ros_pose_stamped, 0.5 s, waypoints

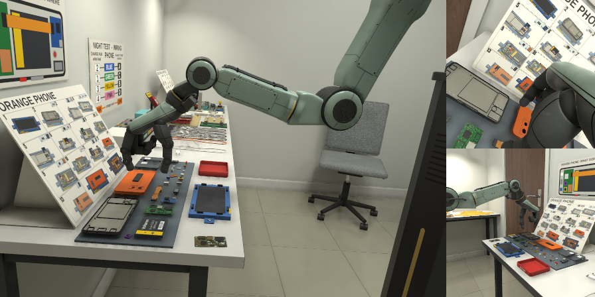R 334 544 110, -1 -1 -100, 54 84 -2, 42, tips 20 14 149, 20 98 150, 8 52 90, -14 49 80. Base. Camera -387 771 376, 82 -50 -27, -50 -86 8
pose: {position: {x: 0.3336, y: 0.5437, z: 0.1102}, orientation: {x: -0.283, y: -0.959, z: 0.008, w: 0.001}}
gripper: {position: 0.0423}
thumb: {thumb_x: 0.0198, thumb_y: 0.0138, thumb_z: 0.1489}
index: {index_x: 0.0198, index_y: 0.0983, index_z: 0.1501}
middle: {middle_x: 0.0077, middle_y: 0.0522, middle_z: 0.0901}
ring: {ring_x: -0.0137, ring_y: 0.0486, ring_z: 0.0801}
base: {forward: 0.0000, left: 0.0000, turn_left: 0.000}

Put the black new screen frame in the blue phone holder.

pose: {position: {x: 0.2904, y: 0.6415, z: 0.0726}, orientation: {x: -0.260, y: -0.966, z: 0.002, w: 0.001}}
gripper: {position: 0.0422}
thumb: {thumb_x: 0.0198, thumb_y: 0.0133, thumb_z: 0.1489}
index: {index_x: 0.0198, index_y: 0.0985, index_z: 0.1501}
middle: {middle_x: 0.0077, middle_y: 0.0523, middle_z: 0.0903}
ring: {ring_x: -0.0137, ring_y: 0.0486, ring_z: 0.0802}
